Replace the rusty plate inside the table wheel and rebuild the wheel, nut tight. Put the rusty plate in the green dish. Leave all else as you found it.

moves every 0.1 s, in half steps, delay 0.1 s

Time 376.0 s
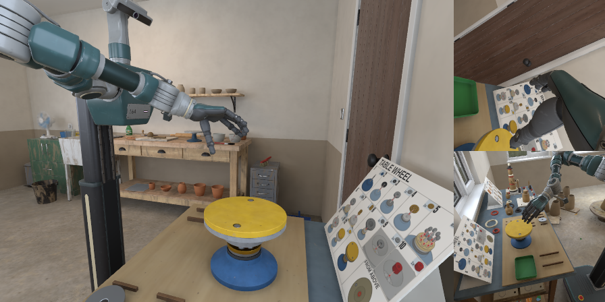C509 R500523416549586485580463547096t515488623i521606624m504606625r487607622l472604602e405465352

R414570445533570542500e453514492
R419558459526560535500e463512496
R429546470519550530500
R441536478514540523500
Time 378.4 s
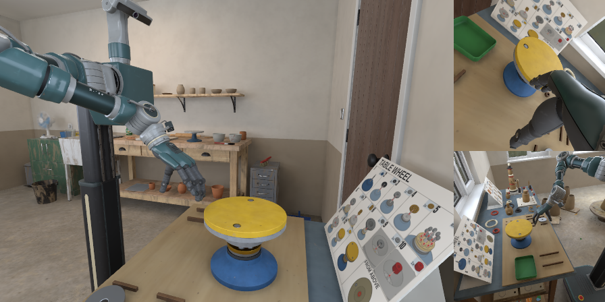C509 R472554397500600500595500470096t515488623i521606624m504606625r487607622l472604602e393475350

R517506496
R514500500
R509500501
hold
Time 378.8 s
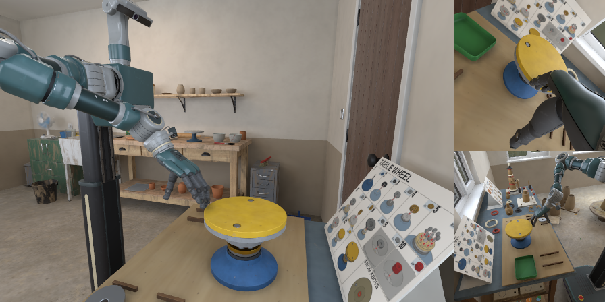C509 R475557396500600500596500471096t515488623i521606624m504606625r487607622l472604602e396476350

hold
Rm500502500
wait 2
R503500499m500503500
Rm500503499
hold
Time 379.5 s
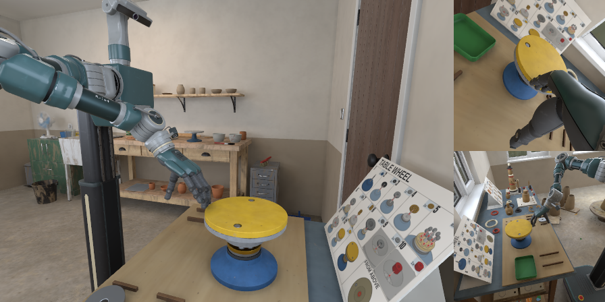C509 R476557396500600500596500471096t515488623i521606624m504605626r487607622l472604602e396476350

Rm500504499
Rm500505499
hold
R501496503
R498480503m500506499
R499462502e478500498
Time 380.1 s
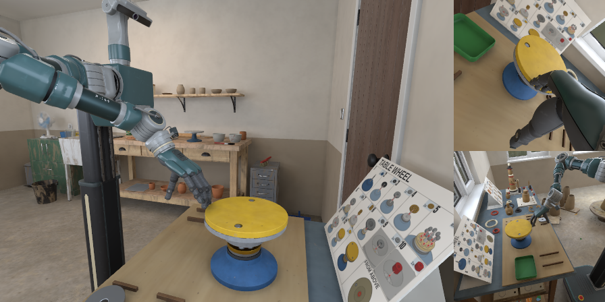C509 R476556396500600500596500471096t515488623i521606624m504605625r487607622l472604602e396476350

R526460492500498500500m500502500
R559472480500496500500m500498501
R590486469498494499500m500497501
R601496466500494500500
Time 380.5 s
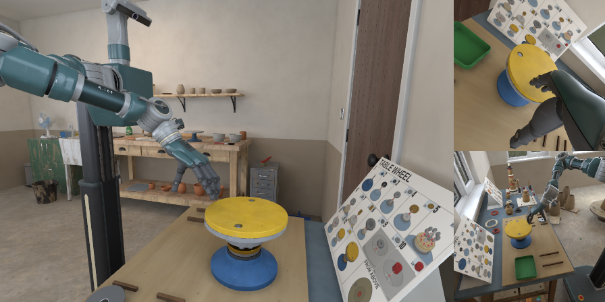C509 R483549393500600500596500472096t515488623i521606624m504609625r487607622l472604602e397475350

R601500466500494500500m500498500
R599500465m500499500e567490513
R599500465498496499500e569488517
R599498465498494499500e572490521
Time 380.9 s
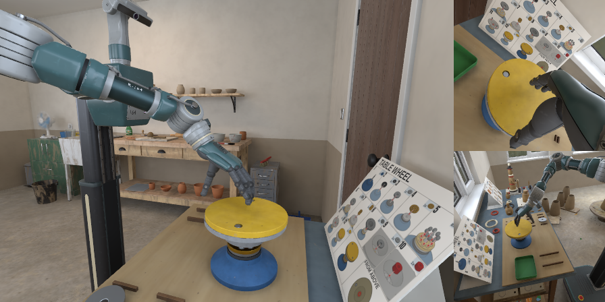C509 R504550385499600500597501476096t515488623i521606624m504606625r487607622l472604602e411473353

R595500467498494499500e566498522
R590500469499494497500e562496525
R571502476
R551498482498498499500
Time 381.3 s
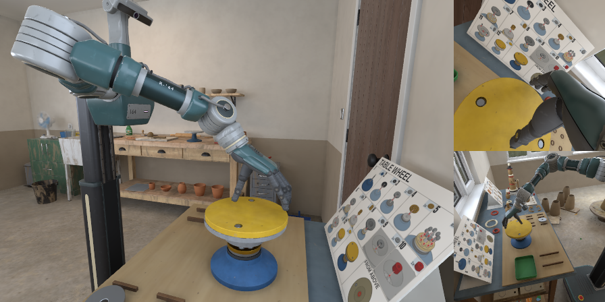C509 R524550379500600500598500480096t515488623i521606624m504606625r487607622l472604602e425472357

R523498493
R506498499
hold
hold
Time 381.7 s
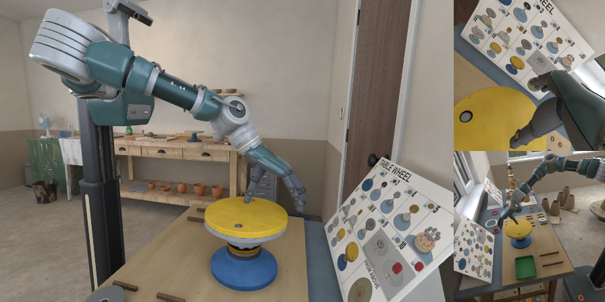C509 R529550377500600500598500481096t515488623i521606624m504606625r487607622l472604602e430472360

hold
Rt505503501i500503499
Rt533523502i501513494m500508499r500503499
Rt557554489i503522488m500522494r499512496l498504497
Rt553580469i505532477m500533488r497525488l494507495
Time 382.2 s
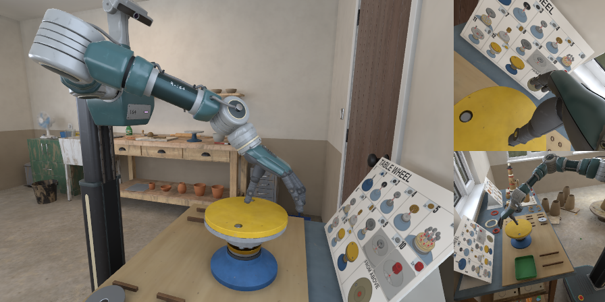C509 R529550377500600500598500481096t525493625i521610623m504608625r487607621l472604602e430472360

Rt516589454i504525479m500531484r496528484l491513489
Rt487566461i503515486m500524483r497519486l490516486
Rt478535479r498510491l494511489
Rt488511494i501501498m500505495l496507492
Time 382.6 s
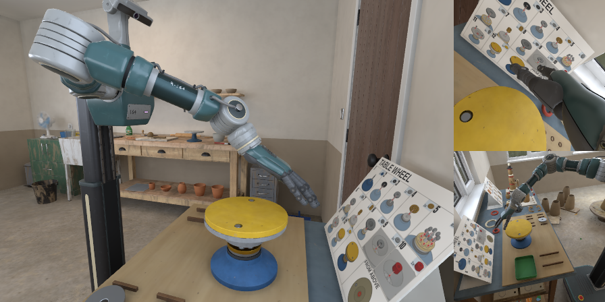C509 R529550377500600500598500481038t572590582i526639602m504646609r484637606l464615595e430472360

Rt497502500i499484510m500491507r500499501
Rt502498502i497460513m501466516r501480511l501493504
Rt502497503i497449504m501446511r503456512l504473510
Rt500497503i498461495m501450500r503447501l507457505
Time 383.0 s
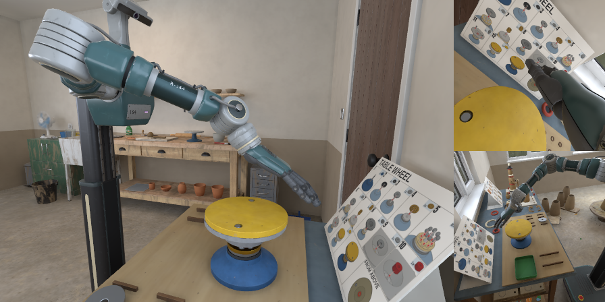C509 R529550377500600500598500481015t561600577i525622613m504638613r483634607l461618591e430472360

Rt500498502m500469494r502460492l505461495
Rt503497501i500493496m500488496
Ri500496497m500494497l501492495
Rl501497498
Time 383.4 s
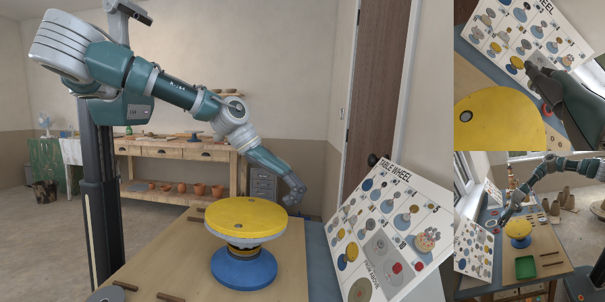C509 R529550377500600500598500481000t562597580i523583607m505587614r486579607l467571593e430472360

R508508498i499486492m500484490r501486492l502488493
R523522489
R535540482i500488492m500487492r501488492l501490493
R541554479i500497498m500497498r500497498l500498498
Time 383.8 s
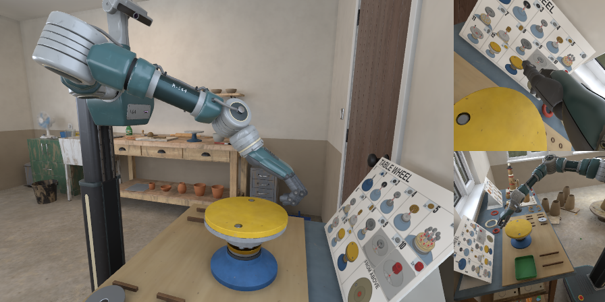C509 R531552375499600500598500480000t564596580i522570600m505573605r487567600l469560586e432473361

R531558484t498501500i500497498m500497497r500497498l500498498
R514552492t500501500i500499499m500498499r500499499
R499540502t501500500e513522510
R490530505t501499500e504512505
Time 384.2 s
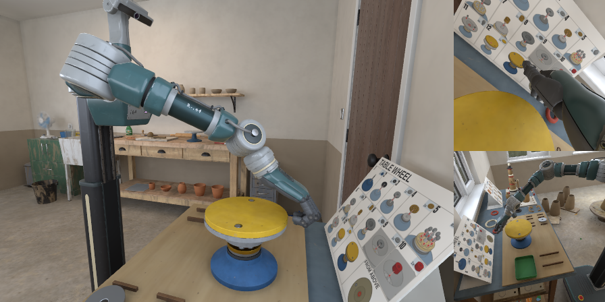C509 R538563372499600500598501480000t564596580i522565596m505568601r487563596l470557583e439480365

R487516506
R486508508
R487500506
R487498506
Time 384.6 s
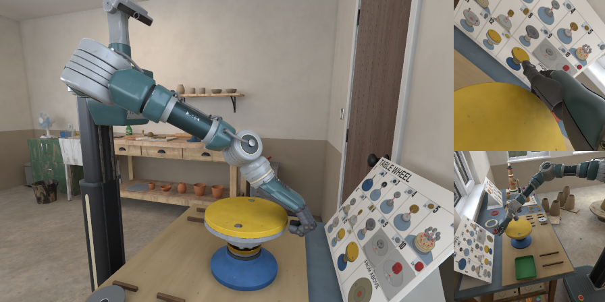C509 R536567372500600500598500480000t565595580i523565596m505567601r488563596l470556583e439482365

R490494505
R495490504
R497484505
R498482503
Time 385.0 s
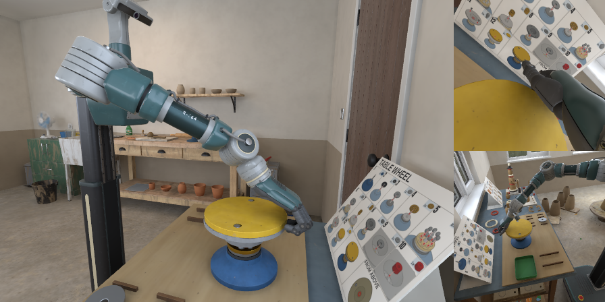C509 R534567373500600500598500480000t565595580i523566596m505567601r488563596l470556583e437481364

R496478502
R496474502
R494470506
R490470508
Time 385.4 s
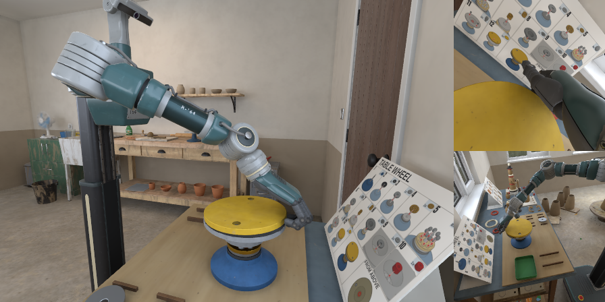C509 R534563372500600500598500480000t565595580i523566596m505567601r488563596l470556583e436479363

R484476507
R478488510i500499499
R478502510i500498499
R484514507
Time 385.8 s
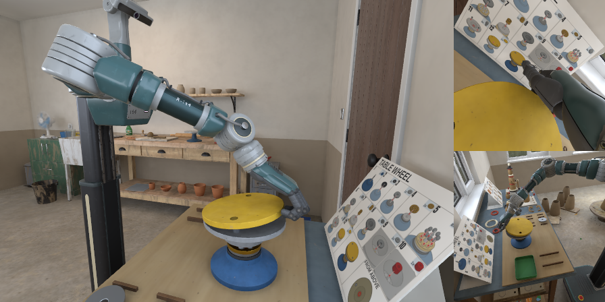C509 R531559373500600500598500480000t565595580i523567597m505567601r488563596l470556583e433477361

R498520503e510506506
R515518498i499496499e524506515
R532494494i500499500
R536470492i500501500
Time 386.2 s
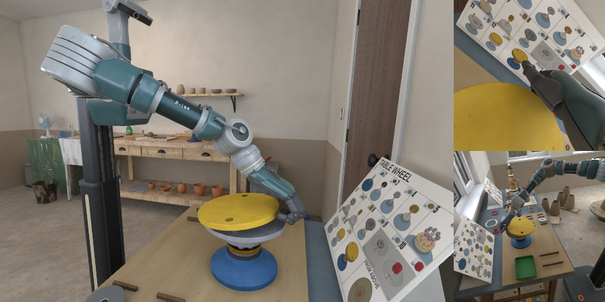C509 R531561373500600500598500480000t565595580i522564596m505567601r488563596l470556583e434478362

R514444497
R475428510
R447432517
R445448517
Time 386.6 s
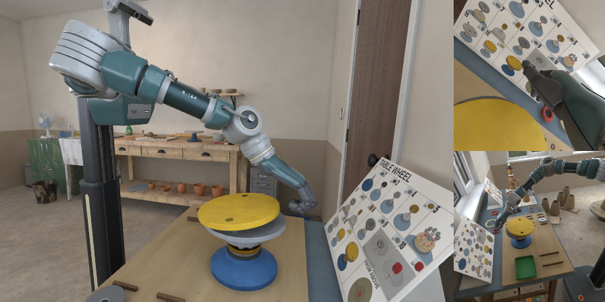C509 R534553373500600500598500481000t565595580i522565596m505567601r488563596l470556583e434474362

R461472514e471484487
Re490488496
hold
R500500504
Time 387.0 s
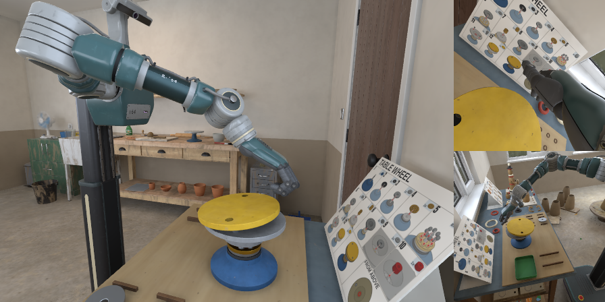C509 R526546375500600500598500480000t565595580i522565596m505567601r488563596l470556583e427470358

hold
Ri500500501
Rt510490505i500506507m500503502r500500501
Rt518458522i500525517m500516510r500507505l501502504
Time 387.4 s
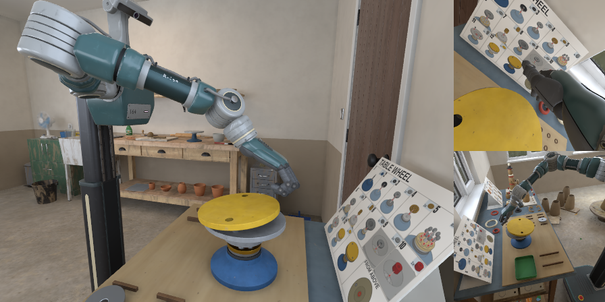C509 R526546375500600500598500481000t565595580i522565596m505567601r488563596l470556583e427470358

Rt503422535i499549515m500535512r500528516l501518516
Rt466399531i499552504m499552506r500551513l501544516
Rt437410509i499536495m499545497r500557502l500557502
Rt446441491i499518493m499528494r500535494l499549485
